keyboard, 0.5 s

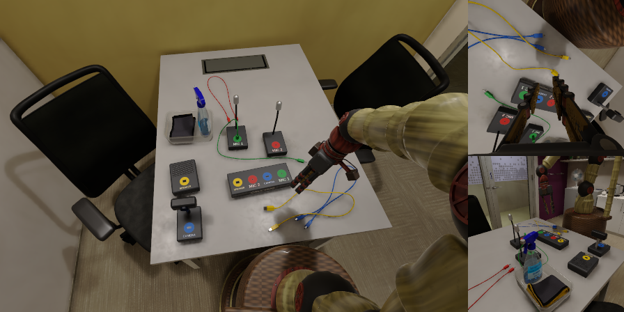R 223 680 316, -26 96 -9, -70 -25 -67, 29. Base. Head 3 58. Camera 857, 0 85 53, 100 0 0

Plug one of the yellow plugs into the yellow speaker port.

> a23 f10 s41 i8 q32 j1
